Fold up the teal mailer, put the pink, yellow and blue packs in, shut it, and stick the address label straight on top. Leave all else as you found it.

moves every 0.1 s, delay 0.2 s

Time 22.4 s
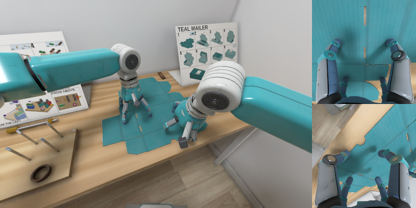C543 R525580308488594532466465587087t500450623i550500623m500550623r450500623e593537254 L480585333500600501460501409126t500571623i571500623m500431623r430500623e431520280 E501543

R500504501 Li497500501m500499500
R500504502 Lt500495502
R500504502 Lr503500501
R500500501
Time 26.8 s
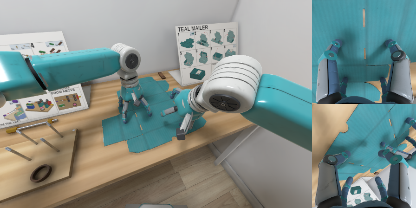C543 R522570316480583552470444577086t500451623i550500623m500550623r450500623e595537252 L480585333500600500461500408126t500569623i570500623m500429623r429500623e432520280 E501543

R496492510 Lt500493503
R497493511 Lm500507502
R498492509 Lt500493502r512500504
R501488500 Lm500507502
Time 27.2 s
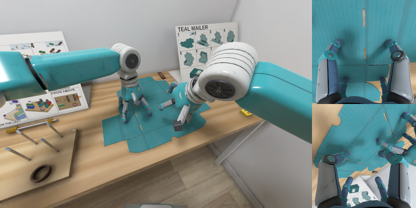C543 R520566320480583552470444577087t500450623i550500623m500550623r450500623e592535257 L480585333500600500461500408126t500569624i569500623m500429623r430500623e432520280 E501543

R503487494
R502492495
L499514496m500507502
R500500501
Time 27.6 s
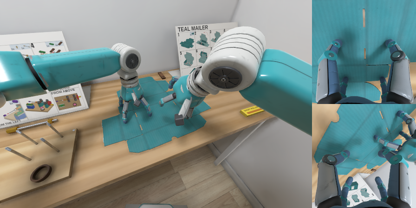C543 R520562319480583552470444577087t500450623i550500623m500550623r450500623e593535257 L480585333500600500461500408126t500569623i569500623m500430623r430500623e432520280 E501543

Li496500502
hold
Lm500507503r512500503
R501501503
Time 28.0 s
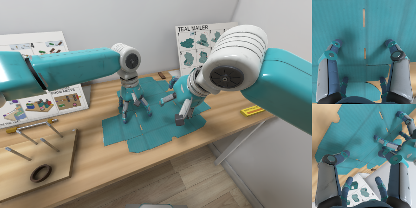C543 R520562319480583552470444577087t500450623i550500623m500550623r450500623e593535257 L480585333500600500461500408125t500569623i569500623m500430623r430500623e432520280 E501543

Lt500494501i497500501
Lt500494502
Lm500506502
hold
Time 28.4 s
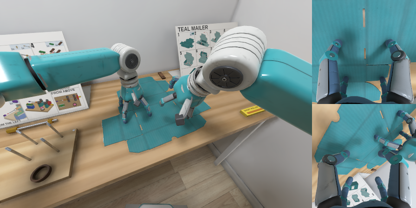C543 R521562319480583552470444577087t500450623i550500623m500550623r450500623e593535257 L480585333501600501461501408125t500569623i569500624m500431624r430500623e432520280 E501543

Lt500496502i499500501m500504502r510500503
L499506496t500497502i501500501m500502502r508500504
L499496496t500498502m500501502r507500504
L499490497500510500500t500500501i502500500m500501501r506500503
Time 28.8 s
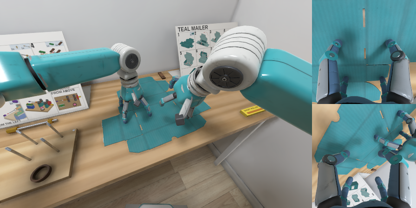C543 R521562319480583552470444577087t500450623i550500623m500550623r450500623e593535257 L480585332500600500460501408125t500569624i570500624m500430624r431500624e431520279 E501543

L499487499500523500500t500502499m500501500r503500501
R498500494498499499500 L499490500500533500500t500504499i502500499m500497499r494500498
R496503487495499498500e497499503 L499495501500540500500t500504498m500496498r492500497
R493506478491499496500 L499498501500542500500r492500497
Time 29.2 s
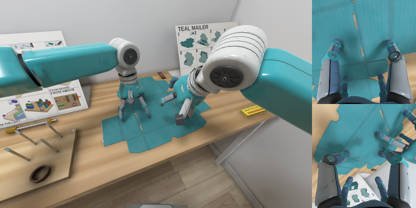C543 R520562319480584551469445578087t500450623i550500623m500550623r450500623e592535257 L479581332500600500435500424126t500570624i572500624m500431625r435500626e429518281 E501543

R491508472487498495500 L499499500499542500500
R488512473488497495500 L498499500499543500500
R488516479491498496500 L498500500500543499500
R487518487494499498500 L499500501500543499500
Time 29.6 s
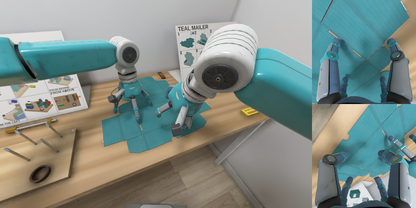C543 R517566309484591538465459584087t500450623i550500623m500550623r450500623e590535258 L479581332499600499404499471126t500572623i573500623m500428623r428500624e428515283 E501543

R488519494 L499500501500542500500
R489519499 L499499500500529500500
R489519500 L499499499500513500500
R492513500
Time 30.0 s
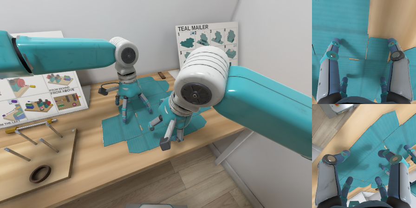C543 R511576304486594531462466586087t500450623i550500623m500550623r450500623e583537256 L478581333500600500406500535126t500572623i573500623m500427623r428500623e426512285 E501543

hold
hold
R500499499
hold
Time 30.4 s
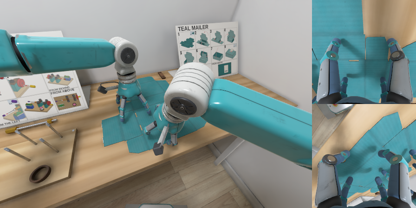C543 R509579305486594531463466586087t500450623i550500623m500550623r450500623e581538256 L478581332500600500407500538126t500572623i573500623m500427623r428500623e426512285 E501543

hold
R499498498 L501499499
R499498497
L500499499
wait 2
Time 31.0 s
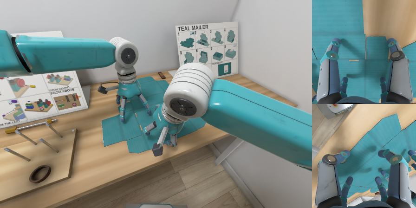C543 R509579304486594531463466586087t500450623i550500623m500550623r450500623e581538256 L478581332500600500407500538126t500572623i573500623m500427623r428500623e426512285 E501543

Lt500506497i506500497m500494497r493500497
hold
Lr495500497
hold
Lt500501500
hold
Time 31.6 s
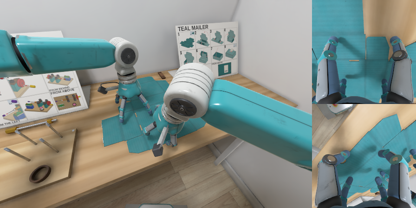C543 R509579304486594531463466586087t500450623i550500623m500550623r450500623e581538256 L478581332500600500407500538126t500579620i578500621m500422620r421500620e426512285 E501543

hold
Lm500499500
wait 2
L500502500
L501509500
L501513500
L501514501500499500500
L502512501
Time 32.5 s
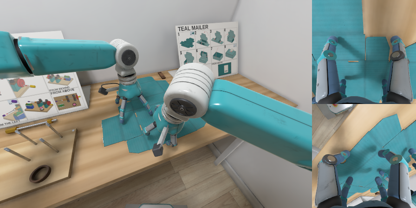C543 R509579304486594531463466586087t500450623i550500623m500550623r450500623e581538256 L478584333500600500407500538126t500579620i578500620m500421620r421500620e428513284 E501543

L500512499m500502500
L500513499i498500501m500501500r502500502
L500514499i496500502m500502500r504500503
L500515498i494500503m500504501r505500503
